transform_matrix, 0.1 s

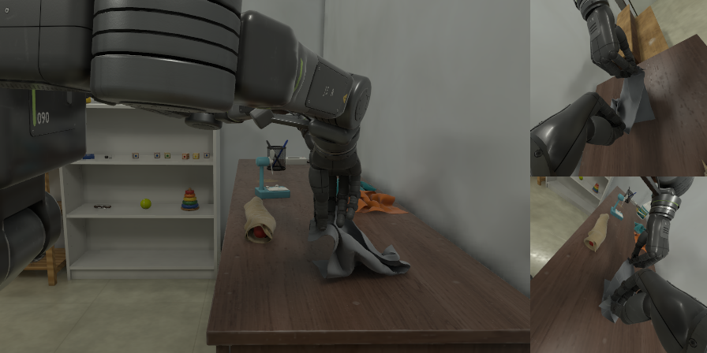R 498 -11 913, 0 0 -100, 21 98 0, 0, tips 16 39 124, 22 54 126, 4 53 125, -12 48 121, -27 50 109. L 535 129 912, 9 4 -99, -42 91 0, 0, tips 9 -42 124, 18 -48 125, 3 -49 126, -12 -47 122, -28 -49 109. Base. Camera 377 -670 1108, 4 98 -18, 100 -4 1
right matrix: -0.977 0.214 0.002 0.498 0.214 0.977 -0.002 -0.011 -0.002 -0.001 -1.000 0.913; gripper: 0.000; thumb: 0.016 0.039 0.124; index: 0.022 0.054 0.126; middle: 0.004 0.053 0.125; ring: -0.012 0.048 0.121; little: -0.027 0.050 0.109
left matrix: -0.901 -0.422 0.095 0.535 -0.421 0.906 0.039 0.129 -0.102 -0.005 -0.995 0.912; gripper: 0.000; thumb: 0.009 -0.042 0.124; index: 0.018 -0.048 0.125; middle: 0.003 -0.049 0.126; ring: -0.012 -0.047 0.122; little: -0.028 -0.049 0.109
base: 0.000 0.000 0.000

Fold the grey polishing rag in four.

right matrix: -0.975 0.222 0.001 0.501 0.222 0.975 -0.002 -0.015 -0.001 -0.002 -1.000 0.940; thumb: 0.017 0.058 0.117; index: 0.020 0.042 0.121; middle: 0.005 0.049 0.123; little: -0.028 0.050 0.109
left matrix: -0.891 -0.446 0.082 0.531 -0.445 0.895 0.035 0.127 -0.089 -0.005 -0.996 0.939; thumb: 0.017 -0.062 0.116; index: 0.019 -0.036 0.120; middle: 0.004 -0.041 0.123; ring: -0.012 -0.048 0.122; little: -0.028 -0.050 0.109
